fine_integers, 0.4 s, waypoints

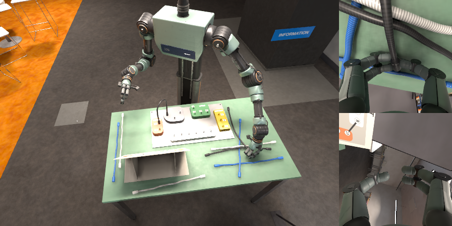R 533 -161 421, 90 44 -1, -17 36 92, 23, tips 0 -20 129, 12 19 131, -12 20 131. L 333 641 6, 23 13 -96, -70 71 -7, 11, tips 0 15 129, 12 -14 130, -12 -11 130. Base. Camera 1046 409 1188, -55 -29 -78, -43 90 -4
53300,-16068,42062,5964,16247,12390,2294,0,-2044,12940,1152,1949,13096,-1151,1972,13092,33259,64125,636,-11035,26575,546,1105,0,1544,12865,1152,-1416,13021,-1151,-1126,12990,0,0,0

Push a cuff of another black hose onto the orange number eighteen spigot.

53255,-16070,42083,5964,16243,12394,2290,0,-2028,12945,1152,1940,13104,-1152,1981,13084,32951,63977,4365,-11036,26572,553,0,0,430,12266,1151,-407,12518,-1151,-223,12488,-2,-4,-2
